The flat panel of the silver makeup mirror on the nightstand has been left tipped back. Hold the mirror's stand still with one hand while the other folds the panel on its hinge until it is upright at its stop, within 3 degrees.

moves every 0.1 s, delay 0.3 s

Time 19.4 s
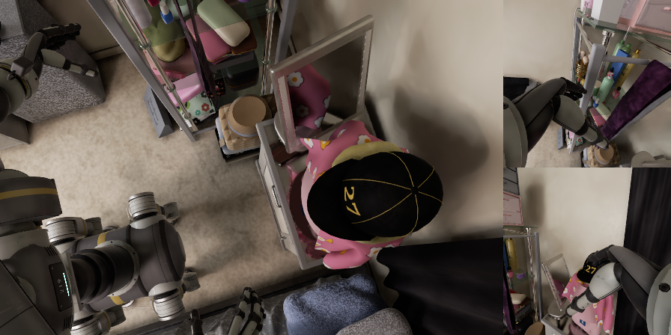C581 R488648223500568573584460537080t513490603i518589604m503590605r489590602l476588586e480691135 L425663331571566525542488410081t513510603i518411604m503411605r489410602l476412586e333653325

hold
R501503500 L501503500
R503511501500500501500e503507498 L503510501500500501500e505511503
R505520502e509515498 L505518501e509523505
R507527502499500501500e512520499 L506525502499500501500e509532506
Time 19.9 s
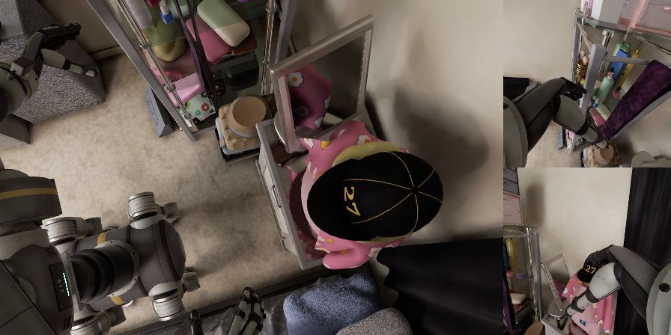C581 R489648223500568573584460537080t513490603i518589604m503590605r489590602l476588586e480691135 L425663331571566525542488410081t513510603i518411604m503411605r489410602l476412586e333653325

R505529501499500501500e512522497 L504528502499500501500e508535507
R500524500e512521498 L500525500e508534506
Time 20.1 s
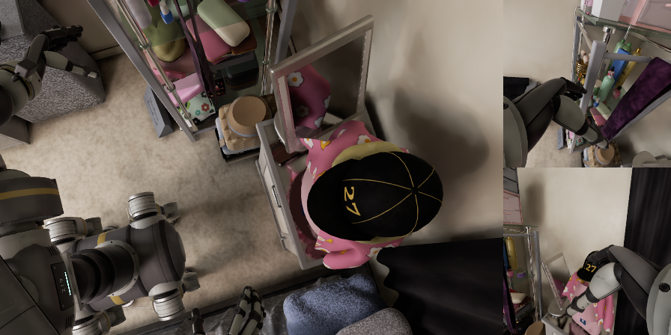C581 R489652223500568573584461537080t513490603i518589604m503590605r489590602l476588586e480693134 L425666331571566525543489410081t513510603i518411604m503411605r489410602l476412586e334654326

R499520500e513518501 L499520499e507532505
R501518500e514517502 L501518500e507530503
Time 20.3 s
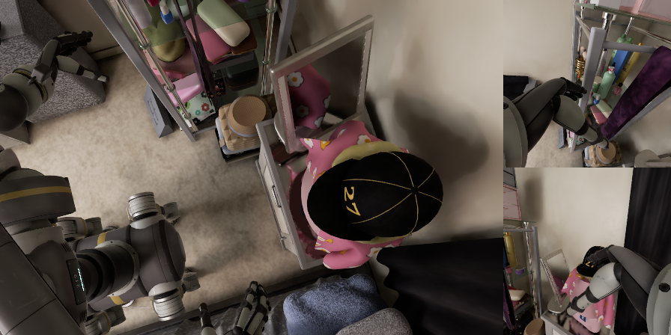C581 R491658224499569573585462537080t513490603i518589604m503590605r489590602l476588586e483698134 L427672332570567524543488410081t513510603i518411604m503411605r489410602l476412586e336661327

R500519500e515517502 L501519501e507531503
R498518500e515516502 L498519500e507534503
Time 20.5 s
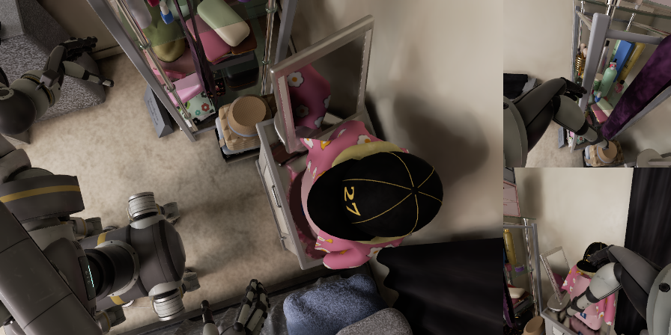C581 R491663224499569573585462537080t513490603i518589604m503590605r489590602l476588586e485702133 L427677331570567524542488410081t513510603i518411604m503411605r489410602l476412586e338669329

R496517499e515515502 L496518499e507535503
R496513499501500499500e516512504 L496515499501500499500e507534502
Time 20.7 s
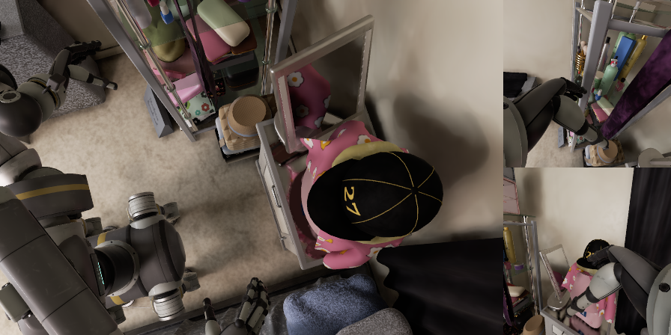C581 R491668224499569573585462537080t513490603i518589604m503590605r489590602l476588586e488706134 L427682331570567524542488410081t513510603i518411604m503411605r489410602l476412586e339676330

R495507498e515506506 L496508499e506529500
R494500498500499499500 L495502498500500499500e503516500
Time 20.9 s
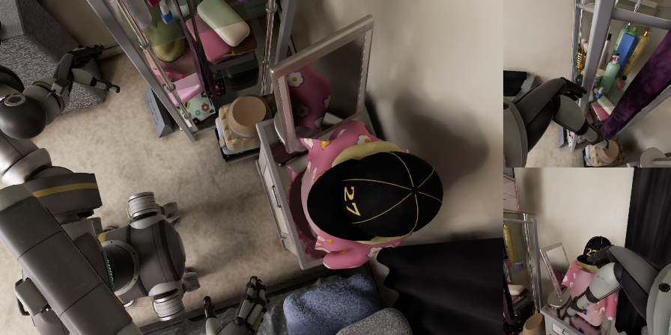C581 R491672224499569573585462537080t513490603i518589604m503590605r489590602l476588586e492710134 L427686331570567524542488410081t513510603i518411604m503411605r489410602l476412586e341684330

R495497499500499499500 L496499499
R497498499
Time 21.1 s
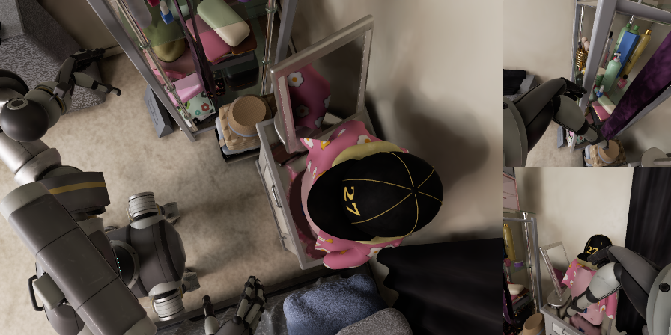C581 R490675224500568573585461536080t513490603i518589604m503590605r489590602l476588586e495713135 L426689331571566525542489410081t513510603i518411604m503411605r489410602l476412586e342691331

hold
hold
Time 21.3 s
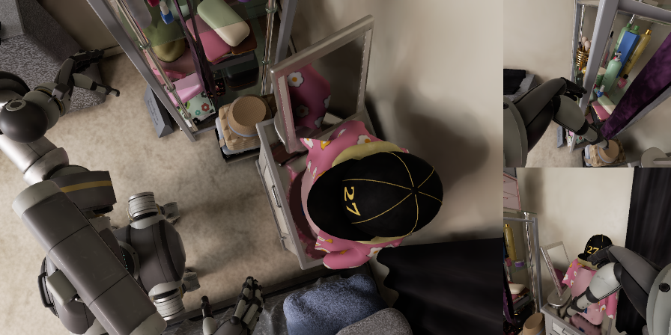C581 R489674223500568573584461537080t513490603i518589604m503590605r489590602l476588586e498713136 L425689331571566525542488410081t513510603i518411604m503411605r489410602l476412586e343696331

R502504503499501505500t500502501i500498501m500498500r500498500l500498501 L504501500t500498501i500502501m500502500r500503500l500502501e499496497
R500506505499503511500t500505501i500495501m500495500r500495500l500497502 L504499499500501501500t500495501i500506501m500506500r500506500l500504502e497491493
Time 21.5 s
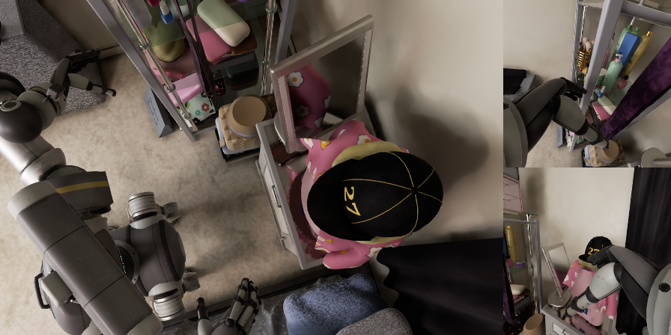C581 R488673223500568573584460537080t513490603i518589604m503590605r489590602l476588586e497712136 L424688331571565525542488410081t513510603i518411604m503411605r489410602l476412586e343696331

R501513508498505521500t500504501 L509499500499501502500t500491501i500509501m500509500r500509500l500506503e497484489
R503520512496507531500t500504500i500495500m500495500r500495500 L515499500498502502500i500510500m500511500r500510500l500507503e498478487
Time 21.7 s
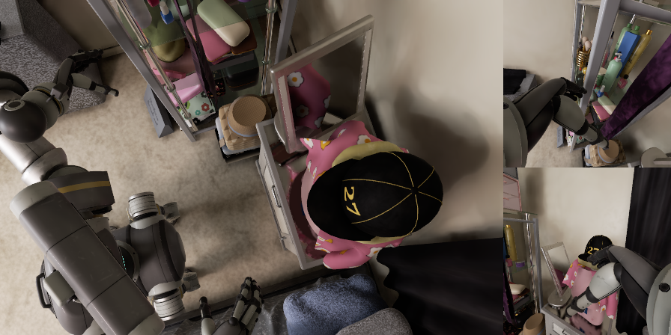C581 R489674223499568573584461537080t513490603i518589604m503590605r489590602l476588586e497713136 L425689331571566525542488410081t513510603i518411604m503411605r489410602l476412586e343696331

R504525516495510538500t500506500i500495500m500495500r500495500l500497502 L518499499498503503500t500495500i500504500m500505500r500505500e501475487
R502526517494513542500i500495500m500495500r500495500l500496502 L519499499499503503500t500495500i500504500m500505500r500505500l500505502e507477493
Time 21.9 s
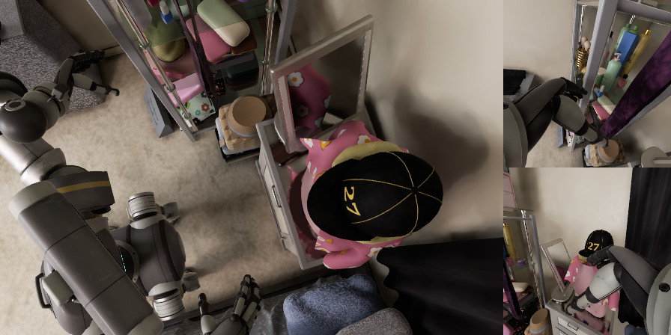C581 R488675224496568573588467536080t513492604i518587605m503588605r490588602l476586587e498712137 L426689331571566524542488410081t513508604i518413605m503413605r490413602l477414587e342694330

R502528517493516544500t500506500i500495500m500495500r500495500 L520499499499503502500t500497500m500501500
R503528518492518544500t500506500i500495500m500495500r500495500l500497501 L521499499499503502500t500486501i500508501m500504500
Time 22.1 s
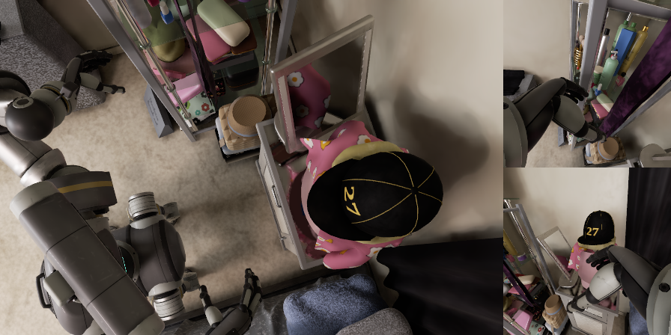C581 R489679227484568572594489531077t513494604i518583605m503585605r490585602l476585587e499711140 L429688331570568523541488410070t513502605i518420605m503419605r490419602l476418589e342689327

R502528518492520542500t500506500i500495500m500495500r500495500l501497501 L520499499500503502500t500498500i500501500m500502500
R501528517492521541500t500506500i500495500m500495500r500495500 L520499498501503502500t500491500i500504500m500503500
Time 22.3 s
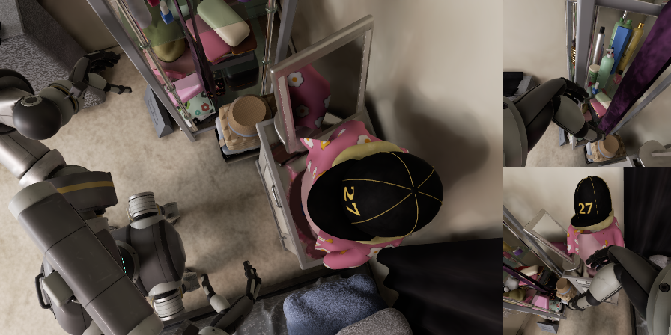C581 R488686231466562571594529519068t513499604i518579605m503581605r490581602l476582589e501710144 L434688330568570520539488409064t513499604i518423605m503422605r490422602l477422590e343683325

R501528517492523541500t500506500i500495500m500495500r500495500l500497501 L520499497502503502500t500504499i500497499m499500500
R502528518492524540500t500505500i500495500m500495500r500495500l500494502 L520500497503503501500m500499500
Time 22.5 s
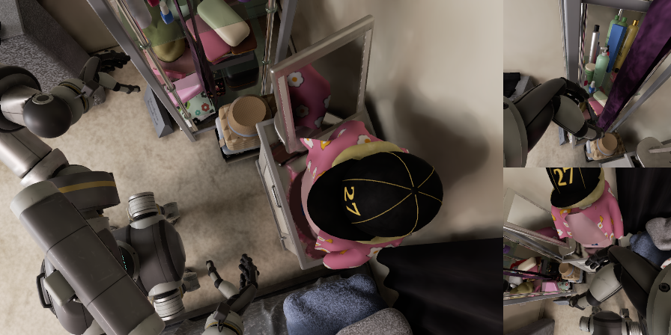C581 R489692236457553573580560504061t513502604i518576605m503578605r490578602l476580590e503711148 L439688330568571518537488408056t513494605i518427606m503424605r490424602l477423591e346680325

R501528518492525539500t500505500i500495500m500495500r500495500l500491502 L520500497504503500500m500499500
R500528519492526539500t500505500i500495500m500495500r500495500l500492501e501516504 L520500496505503500500t500503500i500499500e517487502
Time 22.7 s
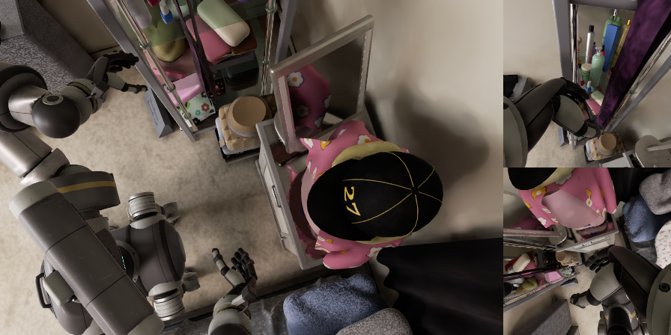C581 R489698239454544578557581488055t513506604i518573605m503575605r490575602l477579590e504713151 L443688329567572517535490407053t513492605i518427606m503425605r490424602l477423591e350676325

R500528519493526538500t500504500i500495500m500495500r500495500e500517502 L520500496505503500500e517488502
R501528519493527538500t500504500i500495500m500495500r500495500l500496500 L519501496505503500500e515487499
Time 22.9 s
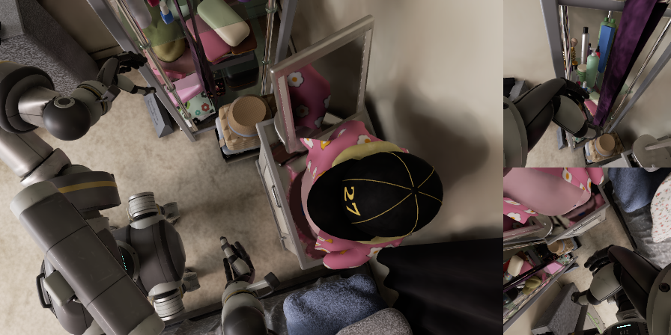C581 R489703243456537582535591477050t513508604i518571605m503572605r490572602l477577591e505716153 L446688329567573518534492406056t513494604i518426605m503425605r490424602l477423591e353672325

R501527520493527538500t500504500i500495500m500495500r500495500l500496500 L519501496505503499500
R500526520493527538500i500495500m500495500r500495500l500496500 L519501495504503499500
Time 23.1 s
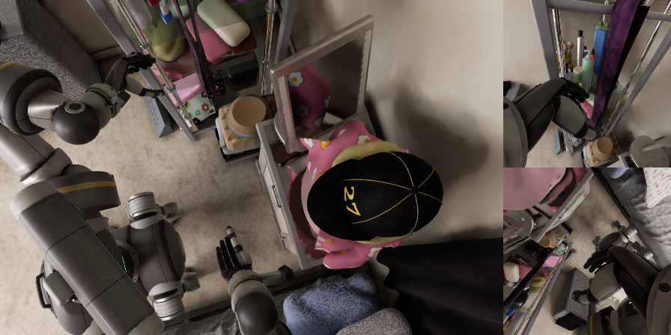C581 R489710248465529589493594467043t513512604i518567605m503569605r490568602l477569592e506720154 L452688328567572519531496405059t513496604i518424605m503425605r490424602l477423591e356669325

R501526520493527538500t500504500i500495500m500495500r500495500l500496500 L519501496503504499500
R502526520493526538500t500504500i500495500m500495500r500495500l500496500 L520501497503504499500
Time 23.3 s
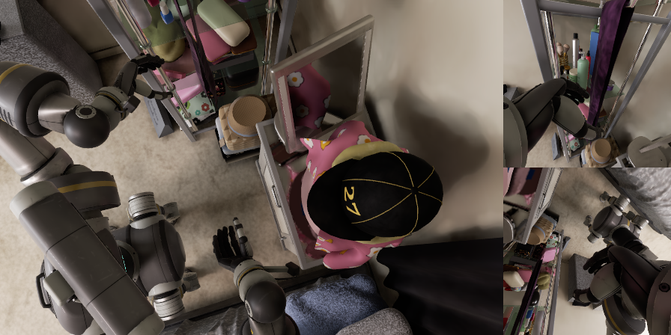C581 R490716253477525594460585467038t513514604i518564605m503566605r490565602l477568592e505724155 L456688327567571520529500404060t513497604i518424605m503425605r490424602l477423591e360666325

R503526521493526539500t500504500i500495500m500495500r500495500l500496500 L520501497503503499500e518494504
R503526521494526539500t500504500i500495500m500495500r500495500l500496500 L519501497502503499500e521499510
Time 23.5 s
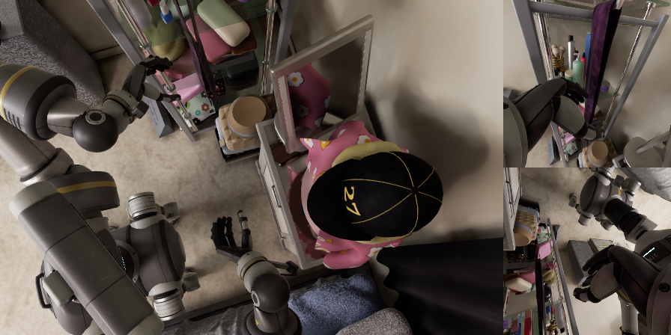C581 R490722257489525596431568474033t513516604i518561605m503563605r490562602l477565592e505729155 L460688326568570521527502404060t513497604i518424605m503425605r490424602l477423591e363663324

R504527522494525539500t500504500i500495500m500495500r500495500l500495500 L520501498501504499500e518499508
R505526523495525540500t500504500i500495500m500495500r500495500l500495500 L519501499500503499500
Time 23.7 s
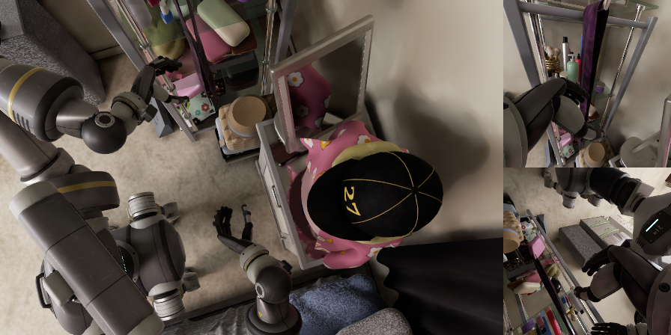C581 R491727262500529596411543487028t513518604i517558605m504560605r490559602l477562592e504734155 L465688325569569521524505403060t513497604i518424605m503425605r490424602l477423591e366661324

R505526523497525540500t500504500i500495500m500495500r500495500l500495500 L519501498499503498500
R506527523499524540500t500504500i500495500m500495500r500495500l500494500 L520501499499503498500
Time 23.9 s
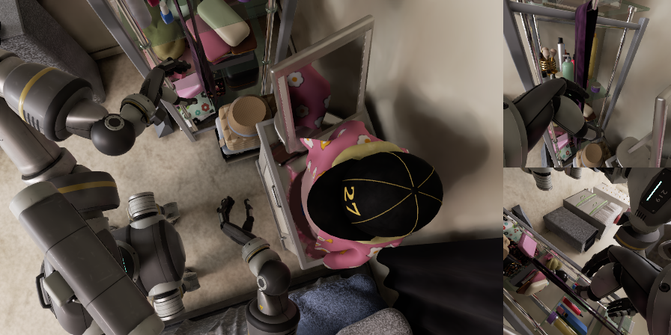C581 R492734267510535593401514505023t513520604i517555605m504557605r490556602l477560592e503739155 L469688324570568520522506403060t513497604i518424605m503425605r490424602l477423591e371660326

R507529526501524540500t500504500i500495500m500495500r500495500l500494500 L520501500499504498500
R508530527503525539500t500504500i500494500m500495500r500495500l500494500 L520501500499504498500
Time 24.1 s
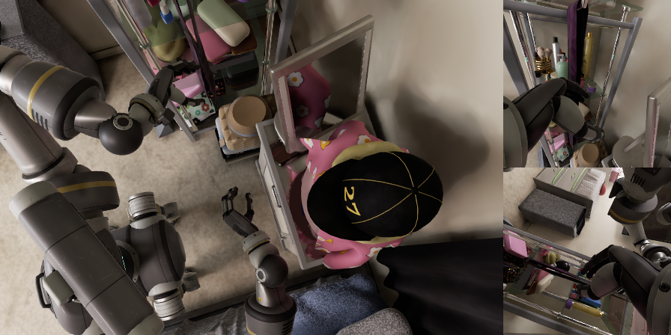C581 R493738271514540590402492519019t513522604i517553605m504554605r490554602l477557592e502744155 L472688324571568518520506402060t513497604i518424605m503425605r490424602l477423591e375659326

R507529527506525535500t500505500i500494500m500495500r500495500l500494500 L518501500498503498500
R506527526508524531500t500505500i500495500m500495500r500495500l500494500e509489517 L516501499498503498500
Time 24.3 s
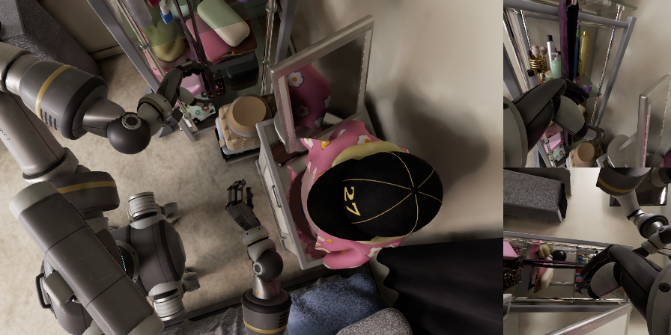C581 R495746277518547586419457540012t513525604i517549606m504551605r490550602l476553592e500749155 L478689324573567516517504402060t513497604i518424605m503425605r490424602l477423591e378658326

R507529527508526528500t500505500m500495500r500495500l501495500e508494527 L516501500498503498500e513502505
R511536530507531528500t500505500e502511538 L518501501498502498500e515503507
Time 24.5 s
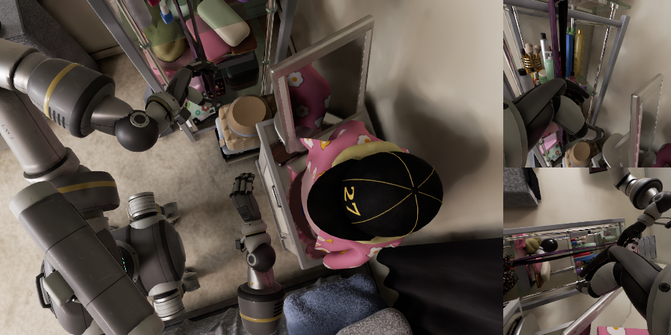C581 R497753283520551584444435552007t513527604i518546606m504548605r490547602l476550592e499752157 L482689324574566513514503401060t513497604i518424605m503425605r490424602l477423591e381658326

R513539532506535528500t500505500 L519502501498502498500
R513537532505536529500t500505500 L520502500e517499502
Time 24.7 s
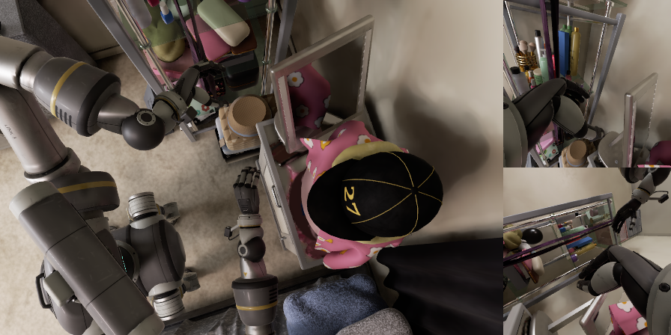C581 R498758289523550584471422555001t513530605i518543606m504545606r490544602l476546592e501750160 L486689323575565510512501401060t513497604i518424605m503425605r490424602l477423591e383657327

R512530528505532528500t500509497i500495498m500497499 L518500500e518501503
R510521522505526524500t502517493i499490496m500495497 L514500500e516502503
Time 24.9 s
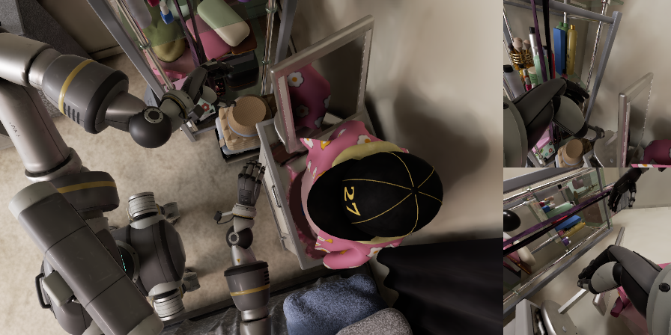C581 R501767296532552580502416554000t513532605i518542606m504542606r490542602l477544592e501752168 L490689324576564508511499401060t513497604i518424605m503425605r490424602l477423591e387658328

R508515515505519519500t501509497i499495498m500498499 L511501500e512501502
R505508509504513512500t501504498i500498499 L507500500500499500500e508499500
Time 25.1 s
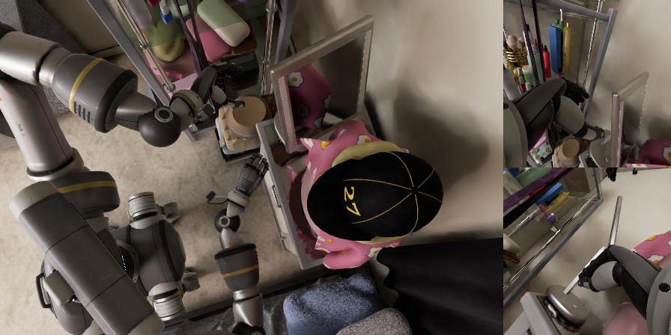C581 R504773300538556574527417549000t513533605i518543606m504542606r490542602l477544592e498761179 L494689323577564507510499401060t513497604i518424605m503425605r490424602l477423591e390658328

R502504505502507506500t501502499i500499500m500501500 L503500499
Rt501502499 L502500500
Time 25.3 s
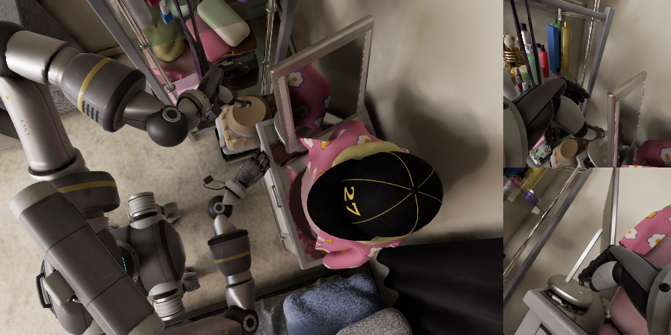C581 R507779306541561567555424535000t512536604i518541605m503540605r490542602l477544592e493767188 L497690323577564507510499401060t513497604i518424605m503425605r490424602l477423591e394658329

R501500501500501501500t501504499m500499500
R500499500m500499500
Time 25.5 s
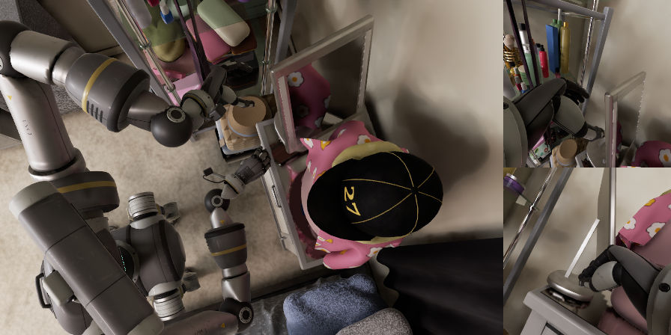C581 R507781307542563566563428528000t512534604i518541605m503541605r490542602l477544592e490770193 L498689323577564508511499401060t513497604i518424605m503425605r490424602l477423591e396658329

hold
R501500502 L501500500t500497500i500504500m500503500r500503500l500506501
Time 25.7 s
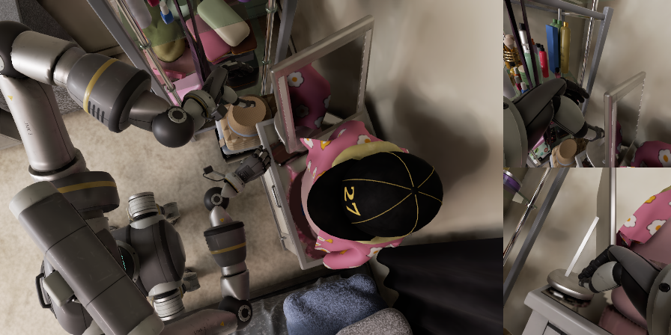C581 R508781308542563565564428528000t512534604i518542605m503541605r490542602l477544592e489771194 L499690324576564508511499401060t513497604i518424605m503425605r490424602l477423591e397658329

R505502507 L504501501t500495500i500505500m500505500r500505500l500507501e504504504
R509503515 L509503504t500495500i500505500m500505500r500505500e509507507
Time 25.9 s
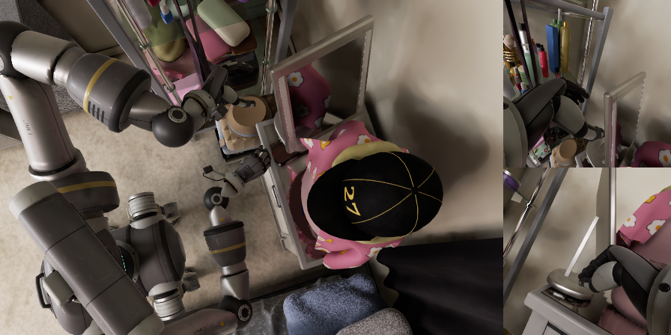C581 R507781308542563565565429527000t512534604i518542605m503541605r490542602l477544592e489771194 L499689324577564508511499401060t513497604i518424605m503425605r490424602l477423591e397658329

R514505523 L513505507t500495500i500505500m500505500r500505500e513507507
R518506527 L516504507t500497500i500502500m500501500r500504500e513504504
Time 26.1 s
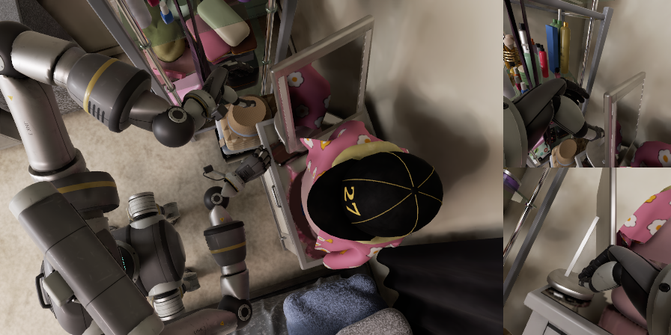C581 R508781308542563565565429527000t512534604i518542605m503541605r490542602l477544592e489771195 L499689324577564508511499401059t513497604i518425605m503425605r490424602l477424591e397658329

R519506528 L516504506t501487499i500507500m500504500
R518507528 L516505507t500499500i500501500m500502500
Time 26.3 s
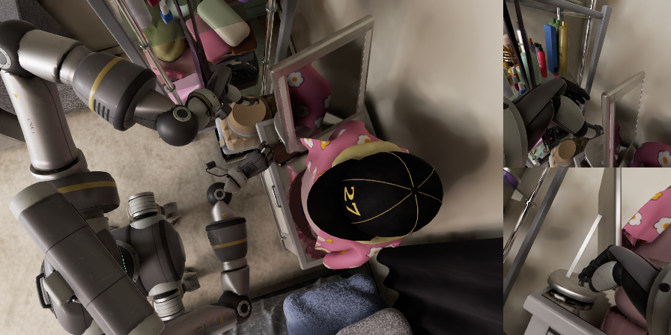C581 R510782312542563565564429527000t512534604i518542605m503541605r490542602l477544592e488771197 L502690325576564508511499401051t513492604i518429605m503429605r490429602l477430592e399659330

R518509528 L517505508t500493500i500504500m500503500
R516511526 L516505507t499504500i500498500m500500499e514508506
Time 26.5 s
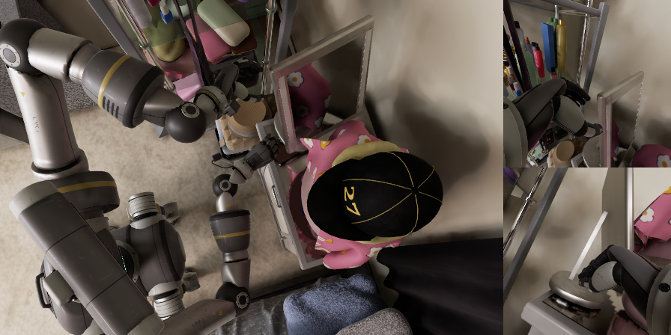C581 R515784319542563565564429527000t512534604i518542605m503541605r490542602l477544592e488769203 L505691326577564508511499401047t513490604i518431605m503431605r490431602l477430592e402660331

R513513520 L515505506m500499500e514511508
R509513514 L513504506m500499500
